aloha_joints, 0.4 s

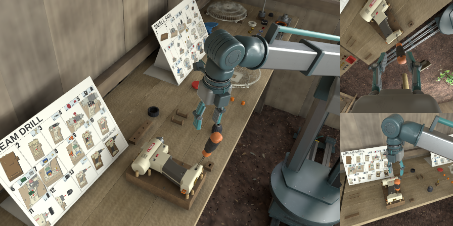R joints 34 108 193 193 -2 -107 93, 717 -453 316, -1 -4 -100, -80 60 -2, 49. Torso joints 607. Base. Camera 1345 -275 920, -67 -31 -67, -46 89 5
[0.585, 1.892, 0.193, 0.193, -0.042, -1.871, 1.615, 0.51, 0.607, 0.000, 0.000, 0.000]

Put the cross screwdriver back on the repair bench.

[0.539, 1.894, 0.187, 0.187, -0.130, -1.853, 0.946, 0.65, 0.607, 0.000, 0.000, 0.000]
